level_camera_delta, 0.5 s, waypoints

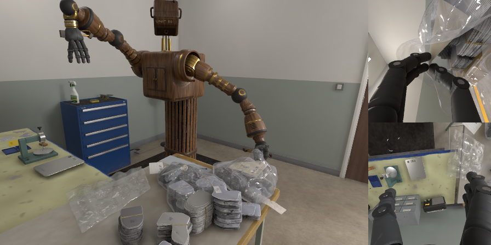R -533 -14 1102, 2 100 3, 75 1 -66, 126, tips 0 -75 145, 23 74 147, 0 74 147, -23 74 147. L 374 448 946, -37 -7 -93, -3 100 -6, 0, tips 0 8 145, 23 -6 146, 0 -9 146, -23 -61 147. Camera 547, 0 26 96, 100 -1 0

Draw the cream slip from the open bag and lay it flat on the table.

R500500500 L535503539499499501500t500496498i500500500m500503499r500500500
